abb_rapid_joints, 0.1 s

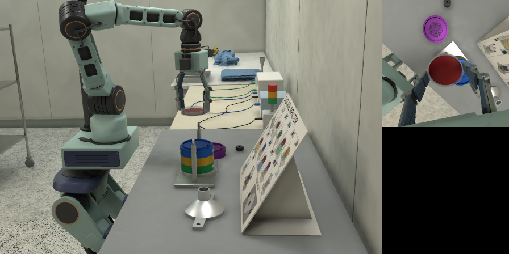R joints 101 39 115 117 -35 82 -40, 349 -85 1075, 1 1 -100, 90 -44 1, 85. Torso joints 305. Base. Camera 501 -1590 1442, -10 95 -28, 99 10 -4
MoveAbsJ [101.0,38.6,114.8,117.2,-34.6,82.2,-39.6], vmax, fine, tool0;
g_MoveTo 85.4;
Set_torso [305.1];
Set_base [0.0,0.0,0.0];

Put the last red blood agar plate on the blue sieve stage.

MoveAbsJ [101.9,40.6,109.3,116.2,-38.6,81.6,-44.8], vmax, fine, tool0;
g_MoveTo 79.7;
